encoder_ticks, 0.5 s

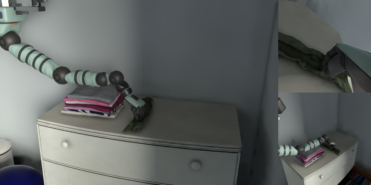R joints 6 58 42 1 -62 0, 779 -62 864, 1 0 -100, 99 -10 1, 0, tips 15 40 123, 21 53 123, 5 44 65, -12 41 58, -27 39 53. Torso joints 332. Base. Camera 1130 -1313 1447, -26 91 -32, 96 27 1
2111,2709,2525,2054,1339,2042,0,15,40,123,21,53,123,5,44,65,-12,41,58,-27,39,53,332,0,0,2048

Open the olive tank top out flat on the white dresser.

2105,2647,2644,2064,1282,2037,0,15,39,124,21,54,124,5,44,69,-12,41,62,-28,38,55,332,0,0,2048
